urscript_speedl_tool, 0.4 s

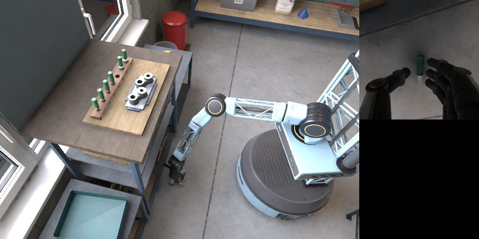R 2 1718 707, 0 100 0, 54 0 84, 39, tips 0 -34 176, 30 28 178, 0 28 178, -30 28 178. Base. Camera 1771, 1 81 59, 100 -2 0

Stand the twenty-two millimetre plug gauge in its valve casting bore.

speedl(in_tool([-0.001, 0.000, 0.026, -0.02, 0.00, 0.01]), a=5)
rq_move(197)
set_thumb([0.000, -0.004, 0.004])
set_index([0.000, 0.007, 0.002])
set_middle([0.000, 0.009, 0.002])
set_ring([0.000, 0.009, 0.002])
set_base([0.000, 0.000, 0.000])
